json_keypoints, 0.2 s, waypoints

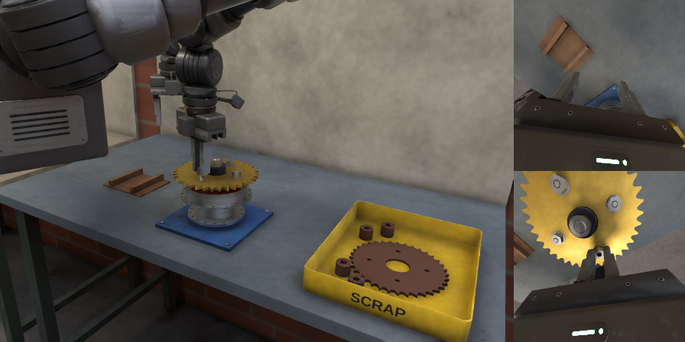R 357 -57 154, 0 0 -100, 11 -99 0, 16. L 431 214 183, 0 0 -100, 85 -52 0, 70. Base. Camera -54 -786 471, 57 74 -36, 80 -60 3
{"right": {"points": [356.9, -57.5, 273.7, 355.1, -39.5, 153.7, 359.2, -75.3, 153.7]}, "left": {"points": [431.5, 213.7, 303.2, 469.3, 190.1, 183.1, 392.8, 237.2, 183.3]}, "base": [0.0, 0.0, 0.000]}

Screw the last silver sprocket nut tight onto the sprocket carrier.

{"right": {"points": [357.5, -57.8, 267.6, 356.2, -47.8, 147.6, 358.3, -67.9, 147.7]}, "left": {"points": [431.1, 212.9, 302.9, 469.5, 189.6, 182.9, 393.0, 236.6, 182.9]}, "base": [-0.2, 0.0, 0.000]}
